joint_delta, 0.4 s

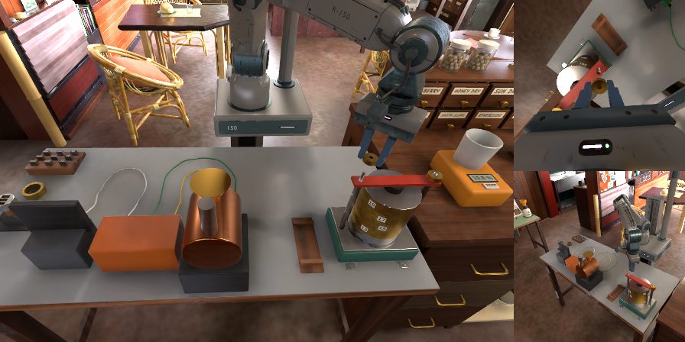R joints 11 42 59 81 -36 78 -89, 573 227 288, 0 -1 -100, -66 -75 1, 29. Torso joints 560. Base. Camera 998 -55 659, -72 7 -69, 7 100 3

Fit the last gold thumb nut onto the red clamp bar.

R504511493490494499487471 B500500500
